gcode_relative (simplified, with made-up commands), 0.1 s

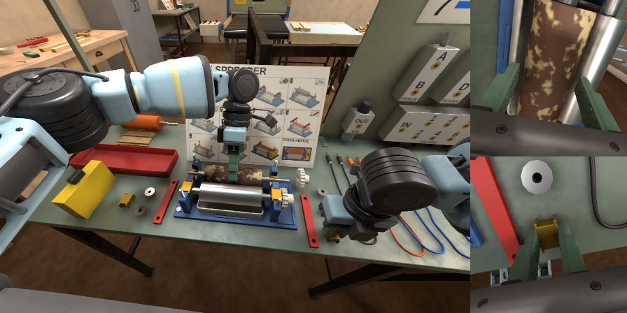R 378 -207 22, 1 -1 -100, 0 -100 1, 22. L 494 39 80, -41 1 -91, -91 0 41, 64. Base. Head 6 46. Camera 205 8 429, 69 7 -72, 10 -100 0

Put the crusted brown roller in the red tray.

T1 G91 G1 X0.0 Y0.0 Z0.0 A0.0 B0.0 C0.0 S0.0
T2 G91 G1 X0.0 Y0.0 Z-0.7
